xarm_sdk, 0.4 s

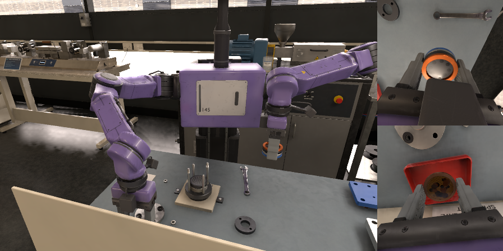R 619 -229 75, 5 0 -100, 15 99 1, 58. L 396 147 171, 0 0 -100, -97 25 0, 59. Base. Camera 1064 -57 557, -91 -7 -41, -7 100 -2
right.set_servo_cartesian([619.0, -229.1, 75.1, 179.6, 2.9, 171.5])
right.set_gripper_position(520)
left.set_servo_cartesian([396.5, 147.2, 171.3, -179.9, -0.1, -104.7])
left.set_gripper_position(530)
base.move(0.0, 0.0, 0.0)

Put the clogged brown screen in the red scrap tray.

right.set_servo_cartesian([625.8, -231.3, 40.3, 179.7, 2.9, 170.8])
right.set_gripper_position(430)
left.set_servo_cartesian([396.5, 147.1, 172.4, -179.9, 0.0, -104.7])
left.set_gripper_position(439)
